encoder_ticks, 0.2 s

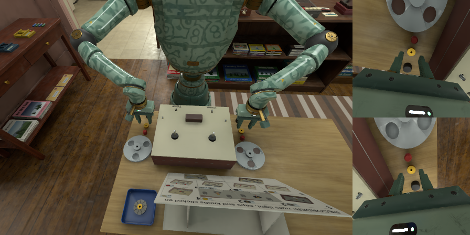R joints 73 44 -92 101 95 -89 86, 447 -214 52, 0 0 -100, 0 -100 0, 40. L joints 69 49 -86 102 94 -91 82, 447 243 56, 0 0 -100, -1 -100 0, 40. Torso joints 329. Base. Camera 877 -10 671, -59 -7 -80, -9 100 -3
2875,2552,998,3202,3123,1031,3031,40,2828,2603,1067,3212,3121,1008,2983,40,329,0,0,2048

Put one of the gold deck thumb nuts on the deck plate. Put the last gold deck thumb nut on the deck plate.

2875,2552,998,3202,3123,1031,3032,40,2824,2600,1066,3207,3116,1012,2988,40,329,0,0,2048
